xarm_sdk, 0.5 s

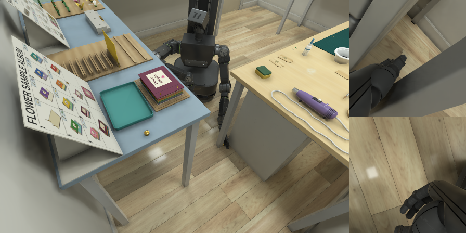R 414 46 265, 27 78 -57, -18 -54 -82, 18, tips 13 24 105, 20 55 105, 5 55 105, -8 34 56, -18 33 50. L 662 273 76, 82 -55 -15, -47 -81 36, 25, tips 47 -87 62, 22 -120 81, 4 -129 86, -15 -121 82, -33 -103 71. Base. Camera 1530 57 1368, -63 -11 -77, -17 98 1
right.set_servo_cartesian([413.8, 46.4, 264.7, -124.8, -0.1, -19.0])
right.set_gripper_position(191)
right.move_thumb(12.6, 24.1, 104.8)
right.move_index(19.7, 54.8, 105.4)
right.move_middle(5.2, 54.7, 105.1)
right.move_ring(-8.3, 33.9, 55.9)
right.move_little(-17.5, 33.1, 49.7)
left.set_servo_cartesian([662.3, 272.6, 76.4, 113.3, -67.1, 34.7])
left.set_gripper_position(262)
left.move_thumb(46.6, -87.1, 62.4)
left.move_index(22.1, -120.1, 81.1)
left.move_middle(3.5, -129.0, 85.8)
left.move_ring(-14.7, -121.4, 81.9)
left.move_little(-33.0, -103.1, 71.1)
base.move(0.0, 0.0, 0.0)

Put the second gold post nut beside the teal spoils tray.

right.set_servo_cartesian([413.8, 46.6, 264.7, -124.9, 0.0, -19.0])
right.set_gripper_position(192)
right.move_thumb(12.7, 24.2, 104.8)
right.move_index(19.6, 54.7, 104.7)
right.move_middle(5.3, 54.8, 105.1)
right.move_ring(-8.4, 34.0, 56.0)
right.move_little(-18.1, 33.3, 49.5)
left.set_servo_cartesian([638.6, 261.1, 75.7, 113.4, -67.0, 33.3])
left.set_gripper_position(257)
left.move_thumb(47.4, -87.4, 62.6)
left.move_middle(3.3, -128.5, 85.2)
left.move_ring(-14.6, -120.9, 82.3)
left.move_little(-33.8, -102.1, 72.1)
base.move(0.1, 0.0, 0.0)
